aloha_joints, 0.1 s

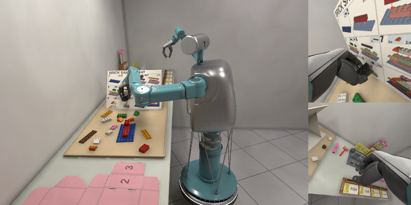R joints 131 70 -66 114 91 -110 49, 426 -349 324, -1 0 -100, 99 -14 -1, 16, tips 15 31 124, 21 63 125, 4 62 125. L joints 99 36 -75 98 62 -78 49, 608 134 115, 0 0 -100, -98 22 0, 27, tips 15 -25 124, 21 -66 125, 4 -68 125. Torso joints 217. Base. Camera -44 1271 617, 33 -86 -40, -94 -34 -5
[1.722, 0.631, -1.309, 1.713, 1.074, -1.369, 0.848, 0.28, 0.015, -0.025, 0.124, 0.021, -0.066, 0.125, 0.004, -0.068, 0.125, 2.289, 1.216, -1.146, 1.984, 1.591, -1.925, 0.863, 0.17, 0.015, 0.031, 0.124, 0.021, 0.063, 0.125, 0.004, 0.062, 0.125, 0.217, 0.000, 0.000, 0.000]

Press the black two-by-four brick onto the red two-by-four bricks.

[1.721, 0.632, -1.308, 1.713, 1.074, -1.368, 0.847, 0.13, 0.016, -0.039, 0.121, 0.021, -0.057, 0.123, 0.004, -0.064, 0.124, 2.290, 1.214, -1.146, 1.984, 1.591, -1.926, 0.865, 0.17, 0.015, 0.031, 0.124, 0.021, 0.063, 0.125, 0.004, 0.063, 0.125, 0.217, 0.000, 0.000, 0.008]
